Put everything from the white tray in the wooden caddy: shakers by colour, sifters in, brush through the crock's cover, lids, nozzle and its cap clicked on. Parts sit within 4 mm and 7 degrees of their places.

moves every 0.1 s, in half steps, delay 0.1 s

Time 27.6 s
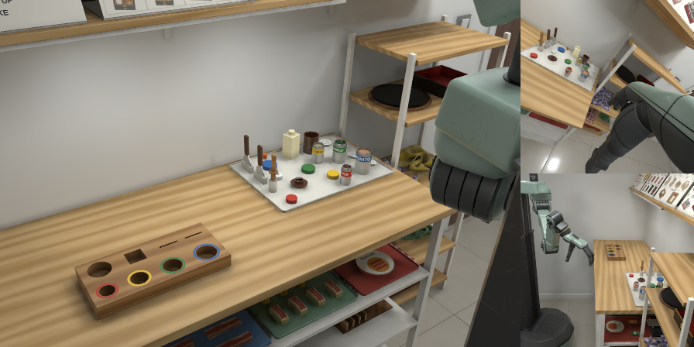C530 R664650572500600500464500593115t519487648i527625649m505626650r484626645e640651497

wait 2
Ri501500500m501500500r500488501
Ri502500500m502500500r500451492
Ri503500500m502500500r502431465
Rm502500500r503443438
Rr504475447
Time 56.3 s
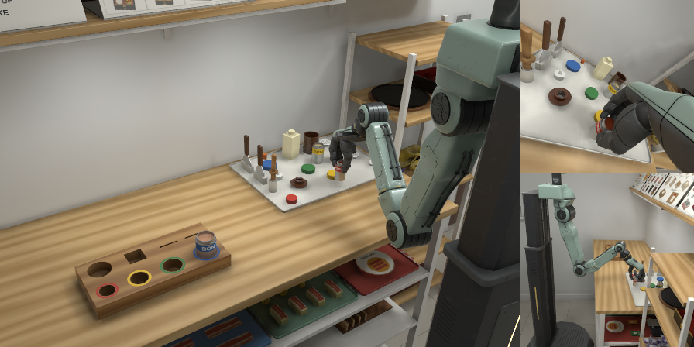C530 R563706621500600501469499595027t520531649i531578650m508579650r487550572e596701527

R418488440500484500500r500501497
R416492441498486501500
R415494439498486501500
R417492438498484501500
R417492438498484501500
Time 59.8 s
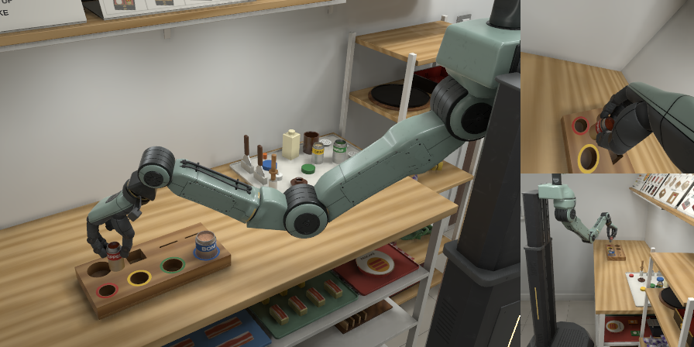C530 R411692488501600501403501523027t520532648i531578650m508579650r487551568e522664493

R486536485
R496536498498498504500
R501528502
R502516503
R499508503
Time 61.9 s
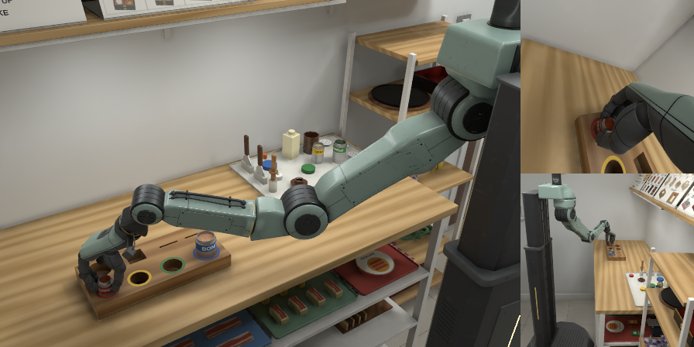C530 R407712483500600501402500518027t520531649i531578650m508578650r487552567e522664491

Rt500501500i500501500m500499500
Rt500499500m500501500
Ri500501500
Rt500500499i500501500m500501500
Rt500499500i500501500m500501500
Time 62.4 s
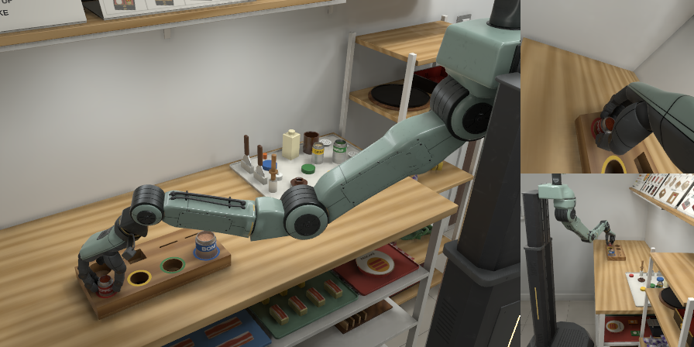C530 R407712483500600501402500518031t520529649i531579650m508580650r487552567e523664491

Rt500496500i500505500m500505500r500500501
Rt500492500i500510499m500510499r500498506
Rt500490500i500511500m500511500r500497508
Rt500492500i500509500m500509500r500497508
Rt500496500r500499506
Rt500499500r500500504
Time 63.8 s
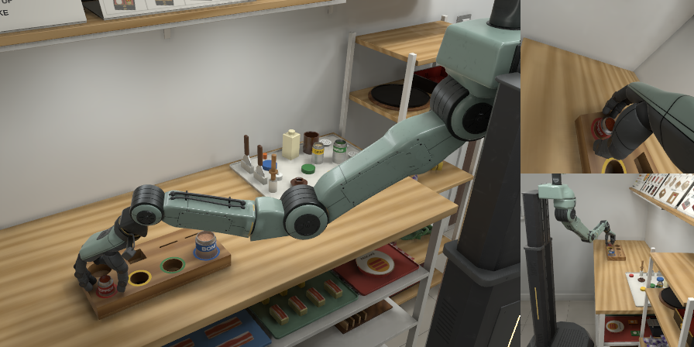C530 R407712483500600501402500518057t520518649i531594650m508594650r487548579e522664491

R510454513500502500500
R526444531500504500500
R545448552500506500500
R557462569
R563476579499504498500
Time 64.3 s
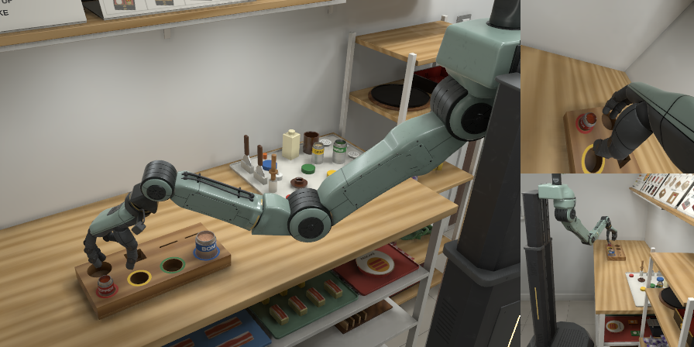C530 R414699492499600501402499521057t520518649i531594650m508595650r487548579e525668494

R567486581501506497500
R568492583501506497500
R568494583501504497500
R569494585501504497500
R569496585499504498500
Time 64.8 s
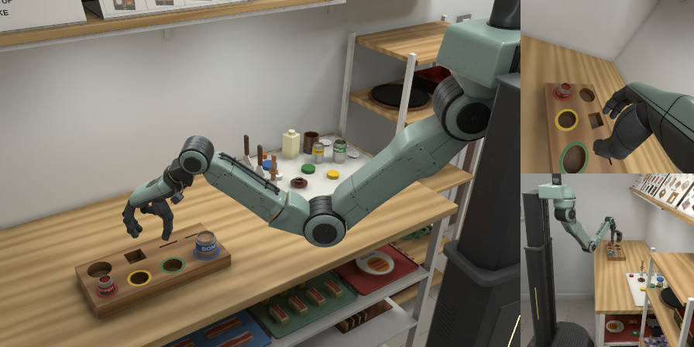C530 R432695515499600501403499525057t520518649i531594650m508595650r487548579e537679504

R568496583499506498500
R568494583501506497500
R566494584501504497500
R568496583501504497500
R568494583501504497500
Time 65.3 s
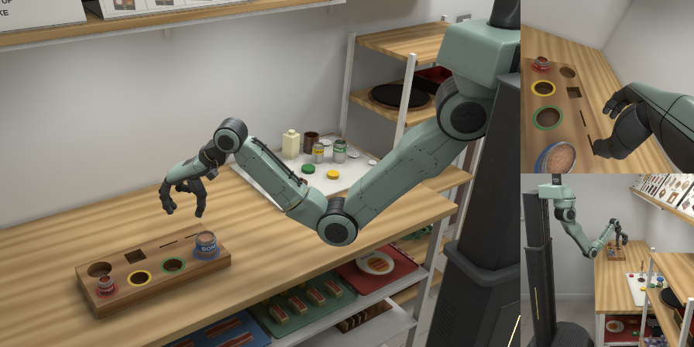C530 R451693538499600501404499529057t520518649i531594650m508595650r487548579e547687514

R568494583499506498500
R568494583
R568494583501504497500
R566494584501506497500
R565494582500506500500
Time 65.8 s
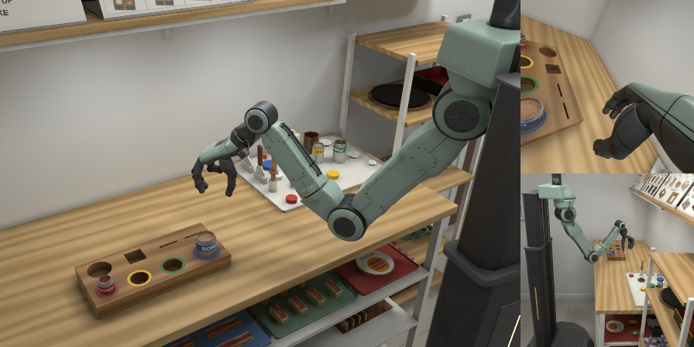C530 R469691561500600501406499533057t520518649i531594650m508595650r487548579e557690523

R567494581500504500500
R568492583501504497500
R567492581501506497500
R565494582500506500500
R565494582500504500500
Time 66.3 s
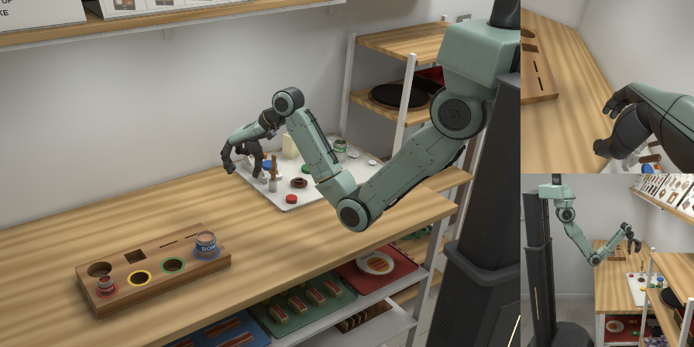C530 R488690584500600501407499538057t520518649i531594650m508595650r487548579e564690533

R568492583500504500500
R567492581500504500500
R567494581501506497500
R567494581501506497500
R565492582500504500500
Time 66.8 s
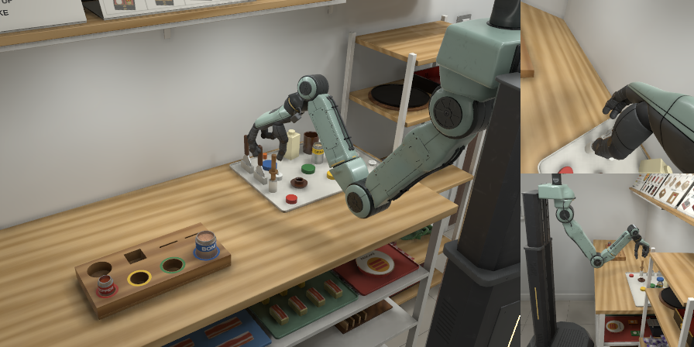C530 R507688607500600500409500542057t520518649i531594650m508595650r487548579e571688545

R565492582500504500500
R567494581502506499500
R567492581502506499500
R567492581
R566494580500504500500
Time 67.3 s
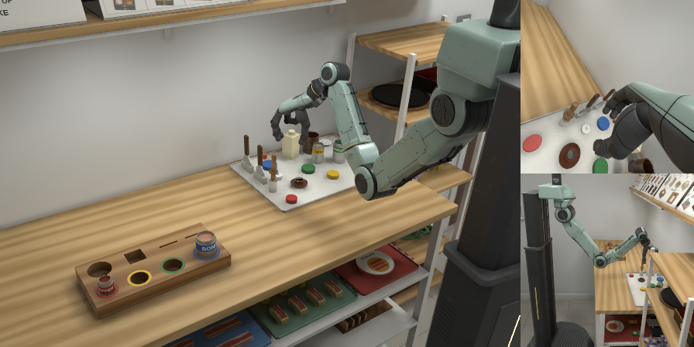C530 R525686631500600500411500546057t520518649i531594650m508595650r487548579e579683558

R567494581501506502500
R567496581503506501500
R567504581502506499500
R561518575502506499500
R554534568502506499500
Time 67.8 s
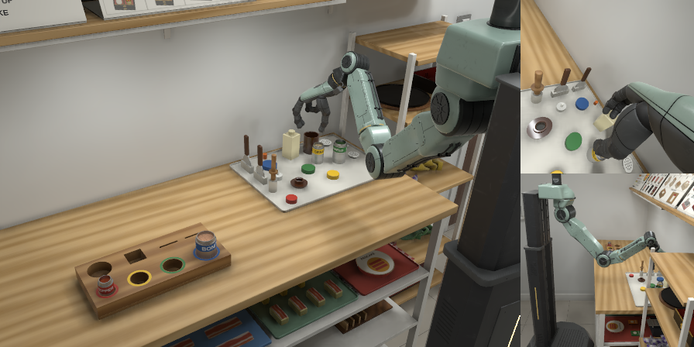C530 R543686654499600500413500550057t520518649i531594650m508595650r487548579e587674570

R540548548502506499500
R520554525
R505550509503502501500
R499538498
R498524497
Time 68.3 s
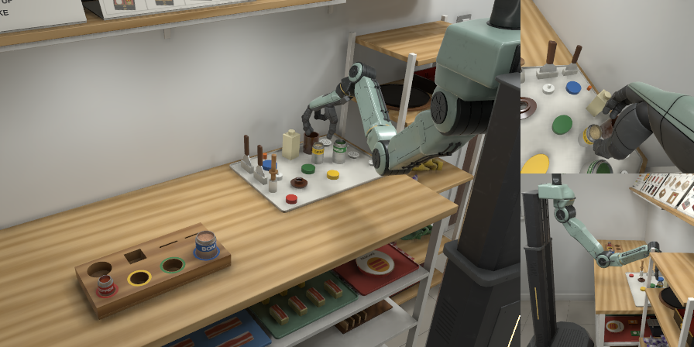C530 R551699663499600500415499553057t520518649i531594650m508595650r487548579e592673573

R499510498
R500506500
hold
hold
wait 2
R501514497
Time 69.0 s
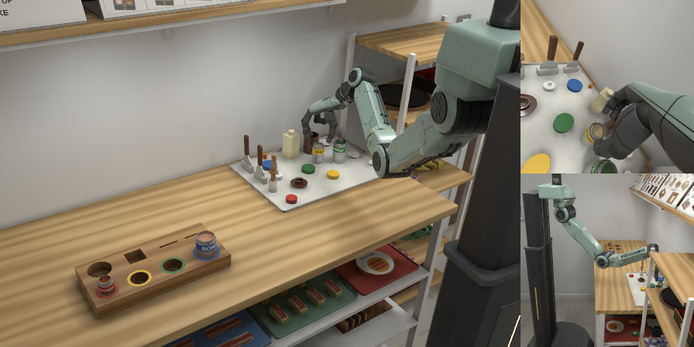C530 R551701663499600501415499553057t520518649i531594650m508595650r487548579e592674571

R501530497
R502540499
R502540499
R500532500
R500524500
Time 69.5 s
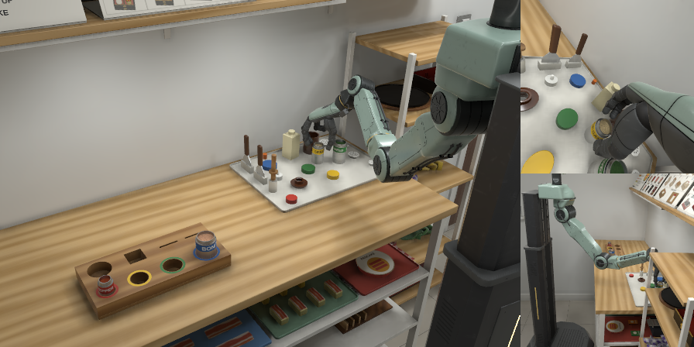C530 R551709662499600500415499553057t520518649i531594650m508595650r487548579e593676569

R500512500
hold
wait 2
Rt500502500i500498500m500499500
Rt500505500i500494500m500495500
hold
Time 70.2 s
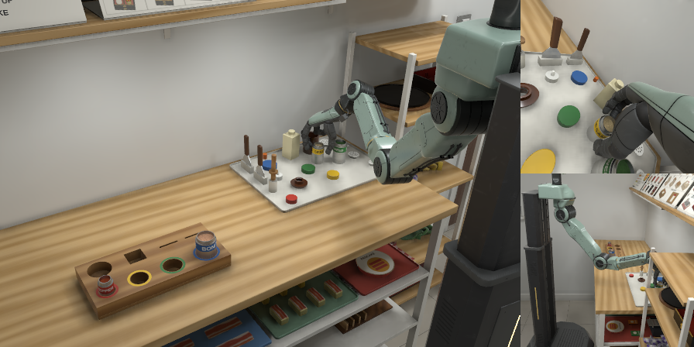C530 R551712662499600501415499553056t520518649i531593650m508594650r487548579e593677568

Rt500504500i500494500m500495500
Rt500504500i500494500m500495500
Ri500494500m500495500
Rt500504500i500494500m500495500
Rt500504500i500494500m500495500
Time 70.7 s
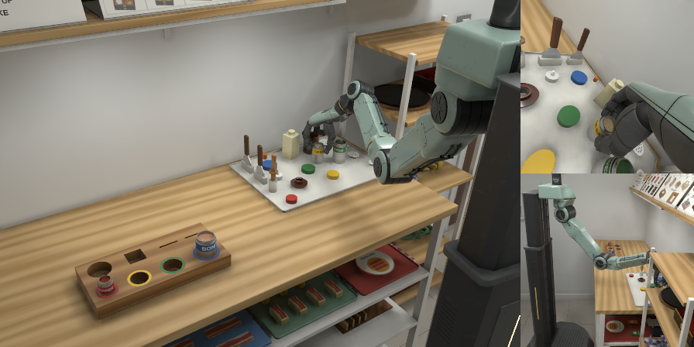C530 R551712662499600501415499553041t520525649i531583650m508586650r487548579e593677568

Rt500499500i500499500m500495500
Rm500495500
Rt500506499i499495499m500499499
Rt501515497i499492498m500498498r500500497
R499498498t501517497i499492498m500497498r500500496
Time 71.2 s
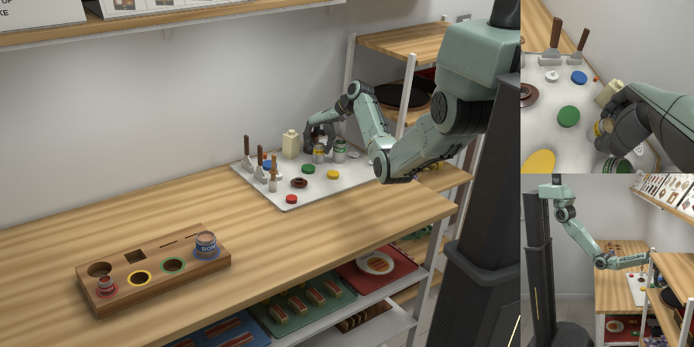C530 R551712662499600501415499553037t520524649i531580650m508580650r487548579e593677568

R499482494t501515497m500495498
R495466484499498498500i499491498m500495499r500500497
R487462459499496498500r500500497
R480468431500494500500t502515497m500494498r500500497
R474476413500492500500t502516497i498490497m500493498r500501497
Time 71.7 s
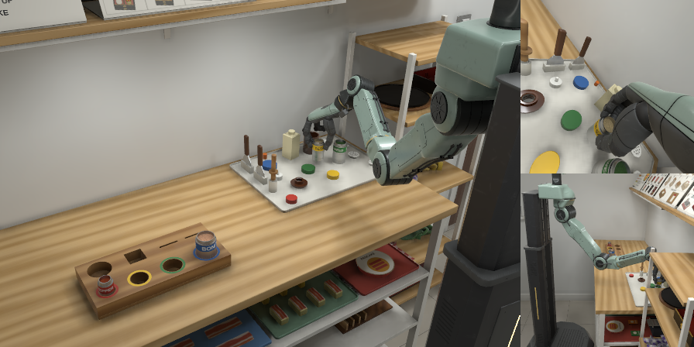C530 R550706658500600501414500552034t519527648i531580650m508581650r487548574e592679567

R472480405498492501500t502518496i498489497r500501497
R471484401498492501500t502520496m499492498r500501497
R470488399497492499500r500501497
R468490398497492499500r500501498
R466490399497492499500t503519496r500502499
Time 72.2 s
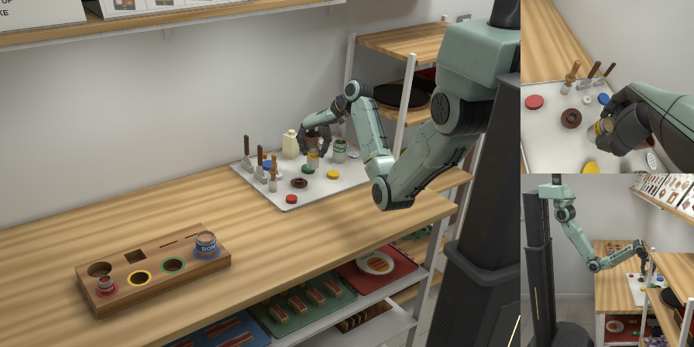C530 R542701632500600502411499545034t519527649i531580650m508581650r487550569e590690551

R461488402497490499500
R457488404497490499500
R452490407496492500500
R449490410497492502500
R444488413498492501500
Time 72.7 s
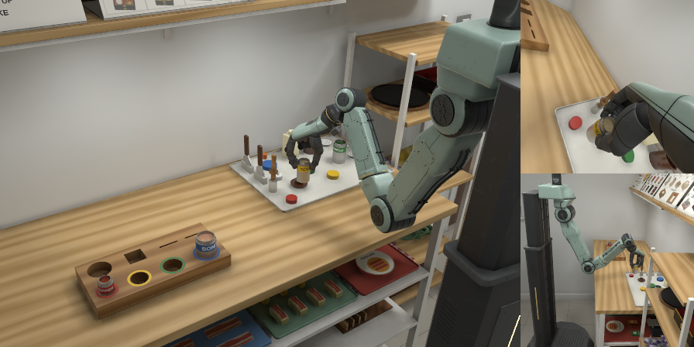C530 R531698604500600501408500538034t520527649i531580650m507581650r487552568e587696537

R439486413498492501500
R434488416498492501500
R433488421498492501500
R430486425498492501500
R427486427498492501500
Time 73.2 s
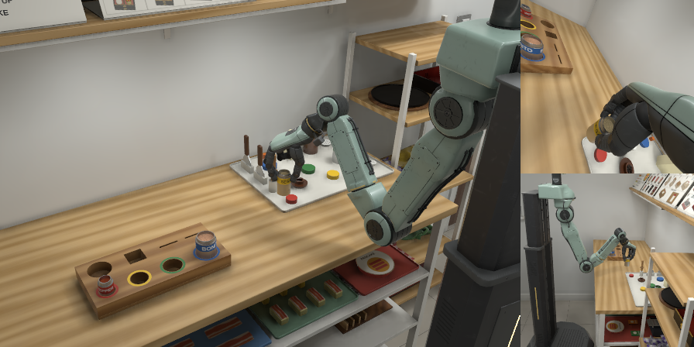C530 R514694581500600501405499531034t520527649i531580650m507581650r487552568e582698528

R425488428500492500500
R423488429500492500500
R423488429498492501500
R423486429498492501500
R423486429499492503500
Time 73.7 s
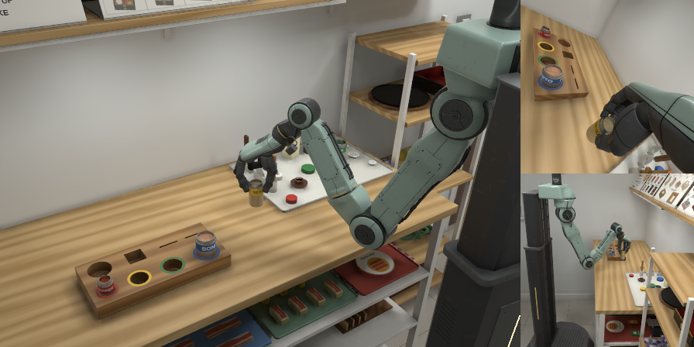C530 R493691560500600501403500524034t520527649i531580650m507581650r487552568e571696523

R426488430499492503500
R426488430498492501500
R424486431500492500500
R423486429501492502500
R423486429499494503500t501519496
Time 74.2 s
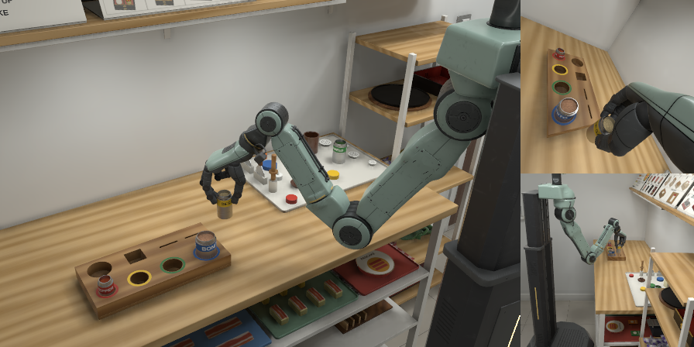C530 R472687540501600500401501517034t520527649i531580650m507581650r487552568e558692518

R424488431499494503500
R424488431499492503500
R424486431499492503500
R426486430499492503500
R425488428501492502500
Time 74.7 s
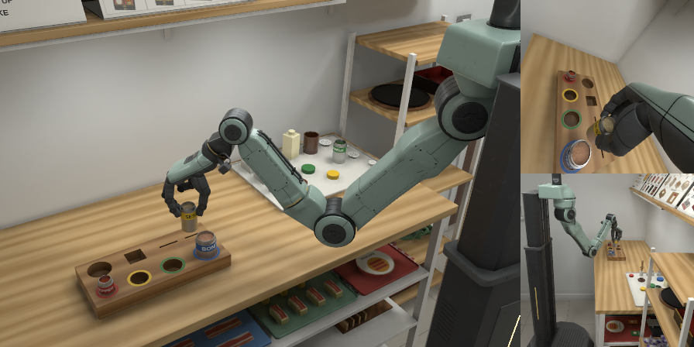C530 R450684521500600500401500510034t520527649i531580650m507581650r487552568e544684511

R423492429501492502500
R424500431498492501500
R426512434498492501500
R440530445499492503500
R459548462500492504500
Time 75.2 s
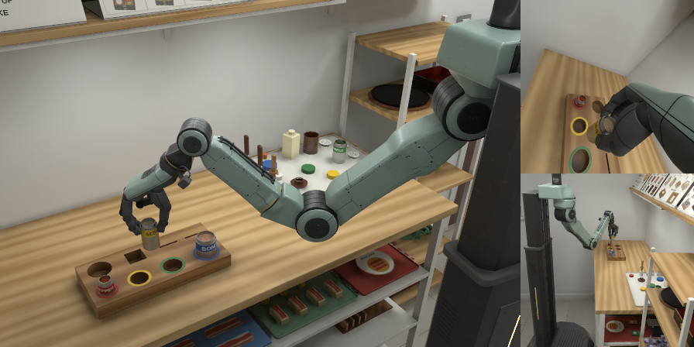C530 R429684500501600500400501502034t520527649i531580650m507581650r487552568e531674502

R477554481499494503500
R494550497
R502540503
R502530503499500503500
R501518502
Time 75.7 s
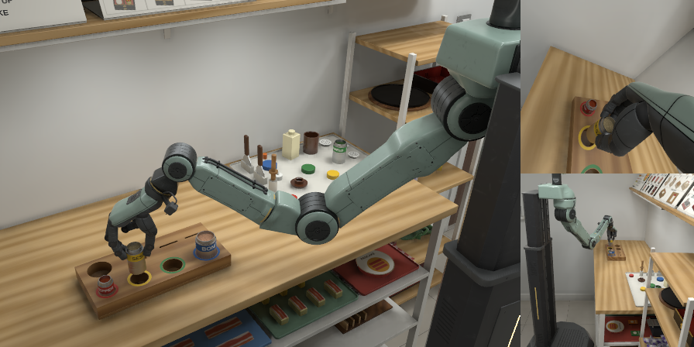C530 R423697495501600500400501498034t519527649i531580650m507581650r487552568e531675500

R501508502
hold
hold
hold
R502510499501500502500
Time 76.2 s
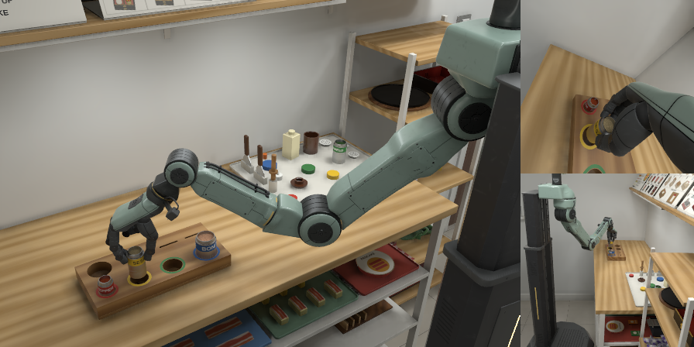C530 R423699495500600500400500498034t519527649i531580650m507581650r487552568e533676500

R503520498
R503522498
R502522499
R500528500
R500532500
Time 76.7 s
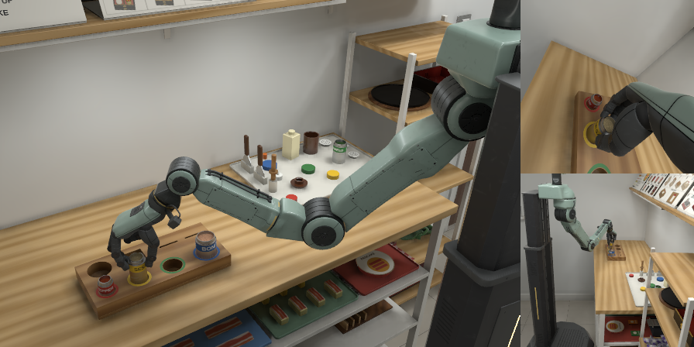C530 R424705495499600500400499498034t519527649i531580650m507581650r487552568e535678500

R500526500
R500520500
hold
hold
R500502500t501515497i499491498m500495498
Rt500505499i500497499m500498499
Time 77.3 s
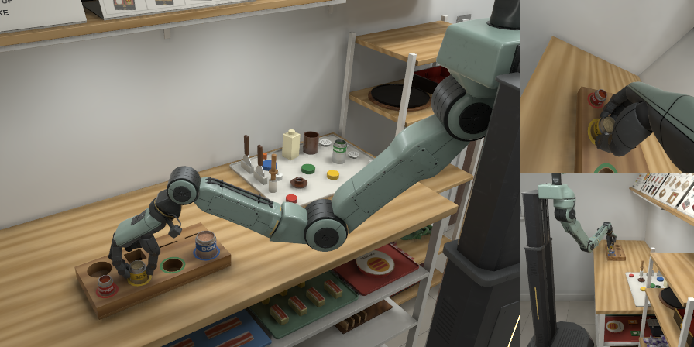C530 R424710495499600500400499498034t519527649i531580650m507581650r487552568e536679500

Rt500499500i500501500m500501500
hold
Ri500501500m500501500
Rt500499500i500501500m500501500
Rt500497500i500503500m500503500
Rt500494500i500508500m500507500r500499503
Rt500492500i500511500m500510500r500499506
Rt500491500i500512500m500511500r500499506
Rt500494500m501508500r500499506
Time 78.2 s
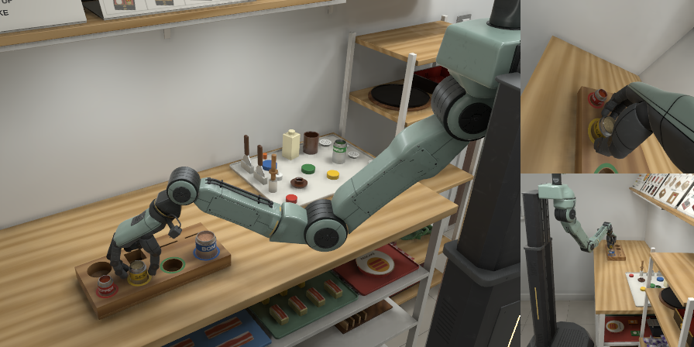C530 R424710495499600500400499498051t519519649i531589650m508589650r487551571e536679500

Rt500498500r500498505
Rt500501500r500498504
Rr500499503
hold
hold
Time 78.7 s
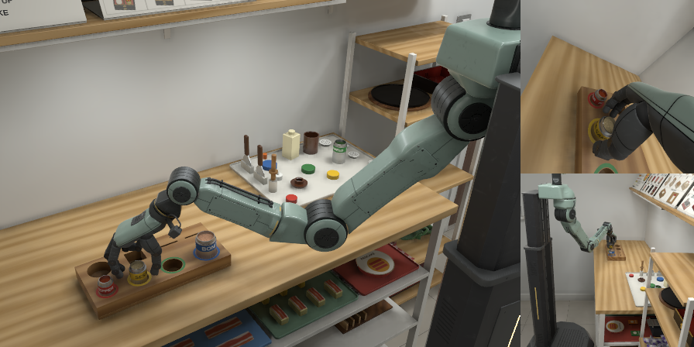C530 R424710495499600500400499498063t519515649i531597650m508597650r487548580e536679500

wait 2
R501494502
R501478502
R503462501500504500500
R512442509500508500500
R526430520500512500500
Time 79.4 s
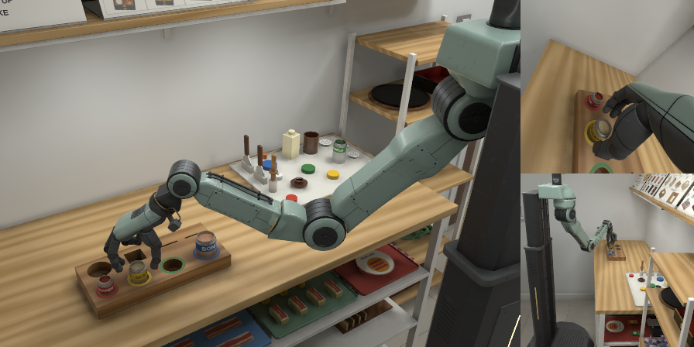C530 R424704495499600501400499500063t519515649i531597650m508597650r487548580e536679500

R546434538500516500500
R566450552499518498500
R575470560499518498500
R580484564501516497500
R583494565501514497500
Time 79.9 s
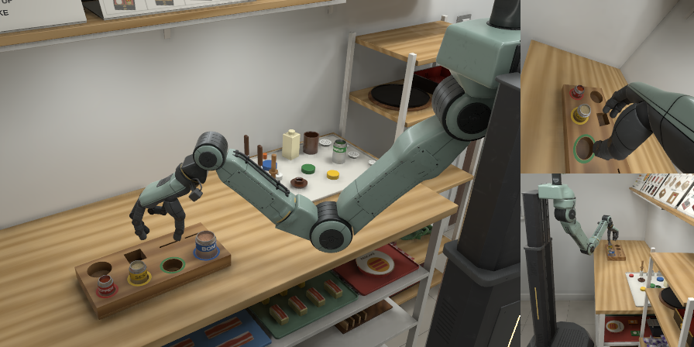C530 R440690508498600500401498515063t519515649i531597650m508597650r487548580e540683503

R583498565501514497500
R582502568501514497500
R581502570501514497500
R578502572501514497500
R576502573501514497500
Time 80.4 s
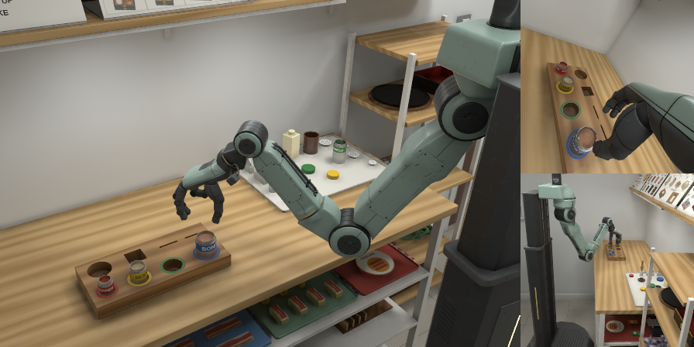C530 R462690526498600501404498528063t519515649i531597650m508597650r487548580e554691509

R576502573501514497500
R574500574499514498500
R572500578499514498500
R570502579501514497500
R569502580501514497500
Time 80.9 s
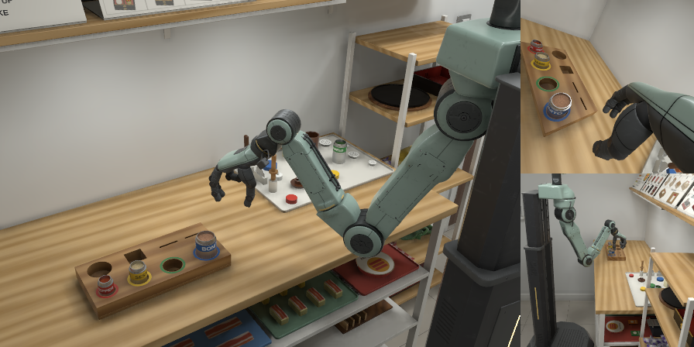C530 R483690547498600500409498541063t519515649i531597650m508597650r487548580e566696515

R567502581501514497500
R565500582501514497500
R565500582502514499500
R563502583502514499500
R563502583499514498500
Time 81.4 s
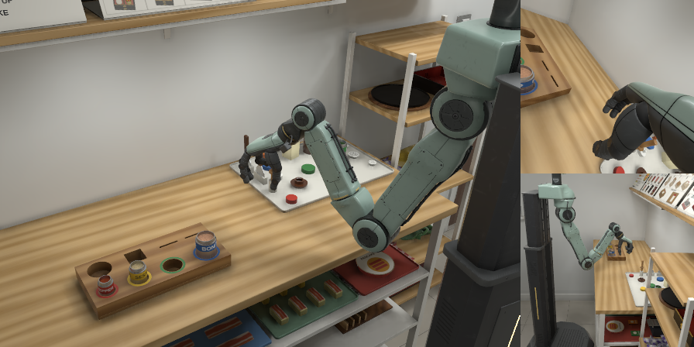C530 R501690570499600501415498553063t519515649i531597650m508597650r487548580e574698522

R562500584499514498500
R562500584502514499500
R561500583502514499500
R562500582502514499500
R562500582502514499500
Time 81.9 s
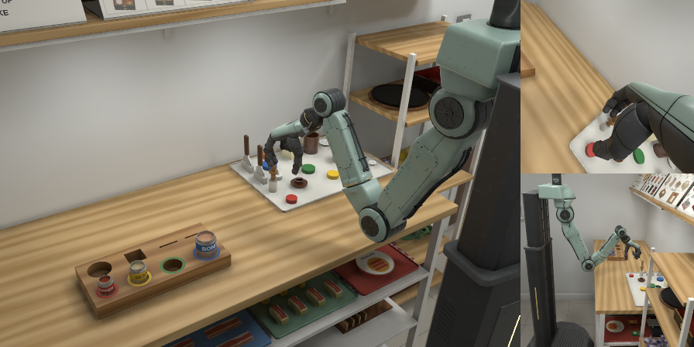C530 R518690594499600500423499563063t519515649i531597650m508597650r487548580e579697531

R561500583502514499500
R562500584502514499500
R562500584502514499500
R562500582502514499500
R561498583502514499500
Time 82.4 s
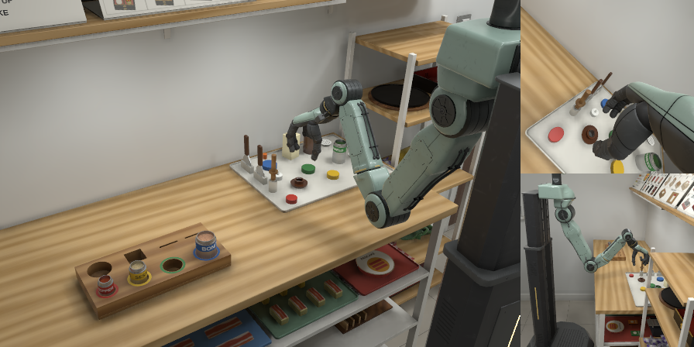C530 R535691617499600500432499573063t519515649i531597650m508597650r487548580e584694541

R561500583502514499500
R561500583502514499500
R561500583502514499500
R562500582502514499500
R563502583502516499500
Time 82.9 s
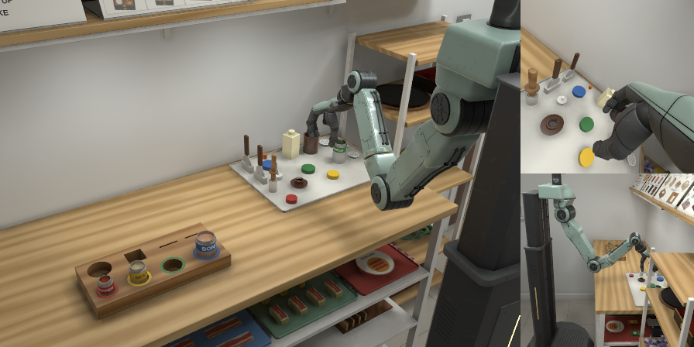C530 R553691641500600500442500581063t519515649i531597650m508597650r487548580e590688553

R561502583502516499500
R557506580502514499500
R552512572503512501500
R537522550503510501500
R522532529502508499500
